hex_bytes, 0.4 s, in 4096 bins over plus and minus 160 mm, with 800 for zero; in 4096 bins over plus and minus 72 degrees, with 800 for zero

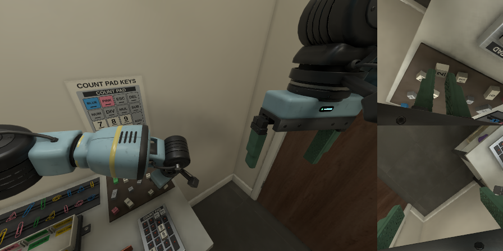R 175 166 175, 0 100 0, -100 0 -9, 110. L -93 419 309, -28 93 25, -64 1 -77, 16. Base. Camera 471, 0 49 87, 100 0 0

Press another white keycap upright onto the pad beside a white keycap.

800800800800800800000ABABB0600675806426E42800800800
